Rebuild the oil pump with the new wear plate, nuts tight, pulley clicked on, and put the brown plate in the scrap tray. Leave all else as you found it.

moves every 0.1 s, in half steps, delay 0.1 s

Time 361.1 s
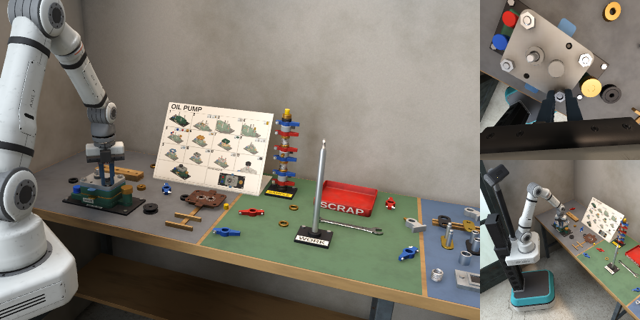C521 R400646567500600500598500519016e385515509

R500500500500514500500
hold
hold
R500500500500500500510
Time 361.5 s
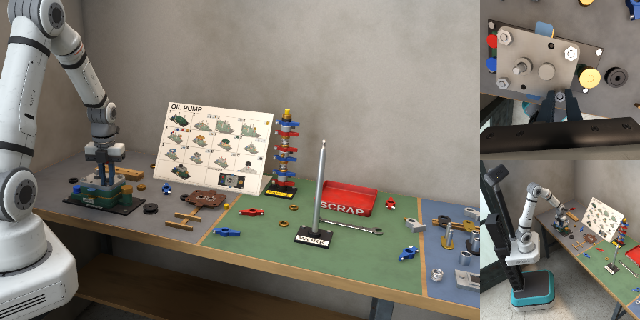C521 R399646567500600500600500497016e385515509

hold
hold
hold
R500498500500474500500
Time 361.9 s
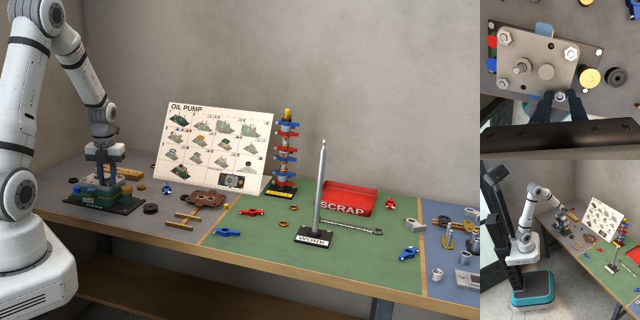C521 R400646567500600500600500497026e385515509

R500498500500428500500
R500500500500392500500
R500500500500378500500
R500500500500378500500
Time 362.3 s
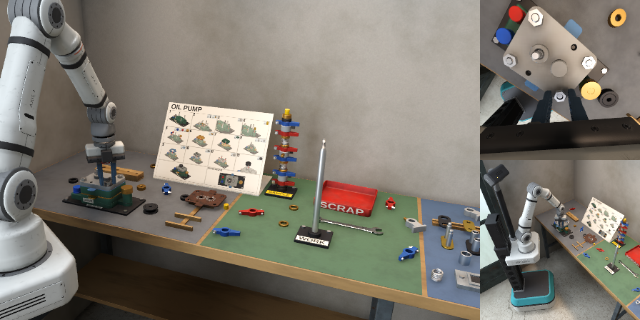C521 R400646567500600499587500549026e385515509

R500500500502378501500
R500500500500378500500
R500500500500378500500
R500500500500376500500
